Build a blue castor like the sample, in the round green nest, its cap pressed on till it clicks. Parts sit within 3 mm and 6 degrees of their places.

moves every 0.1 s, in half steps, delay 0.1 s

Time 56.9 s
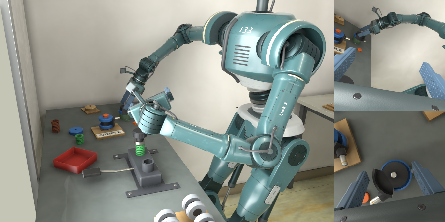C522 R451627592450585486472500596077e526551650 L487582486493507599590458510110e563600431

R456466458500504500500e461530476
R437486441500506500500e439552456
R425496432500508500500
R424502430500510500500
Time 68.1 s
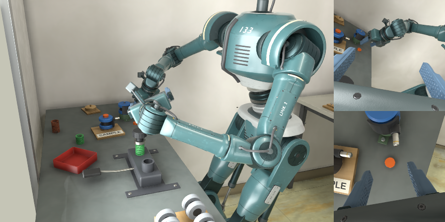C522 R470631574466588533568500573057e509578628 L487582486493507599590458510110e563600431

R479550516
R477558517
R483550511
R490534508
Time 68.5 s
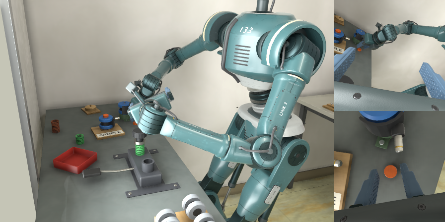C522 R466642578466588533568499573037e511580629 L487582486493507599590458510110e563600431

R497516504
hold
R500500500
hold
R500500500500500500475
hold
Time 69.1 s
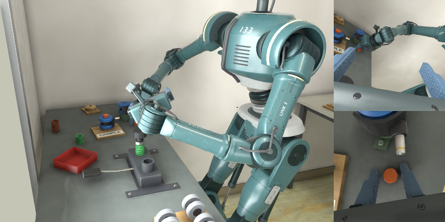C522 R466645578466588533568500573037e511580629 L487582486493507599590458510110e563600431

hold
hold
hold
hold
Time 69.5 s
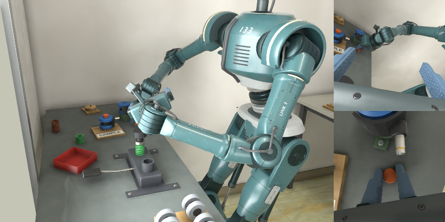C522 R466645578466588532568500573022e511580628 L487582486493507599590458510110e563600431

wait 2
R504476495
R508450493500498500500
R510428492500492500500
R511418491500484500500
